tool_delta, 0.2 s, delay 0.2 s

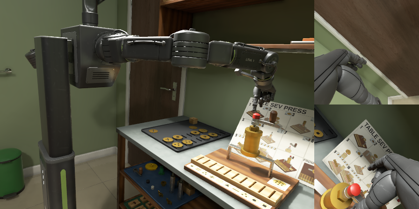R 402 181 785, -1 100 0, 65 1 76, 59, tips 12 -9 103, 14 87 105, 5 38 68, -8 34 55, -18 33 50. L -462 63 1565, 16 94 30, -44 34 -83, 81, tips 13 10 103, 18 -89 104, 3 -90 105, -11 -90 102, -24 -88 86. Base. Camera 1304, 1 24 97, 100 -6 0

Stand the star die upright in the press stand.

R500501500500500500500t500502501i499500500m500499494r500500500l500500500 L500500500 B500500500
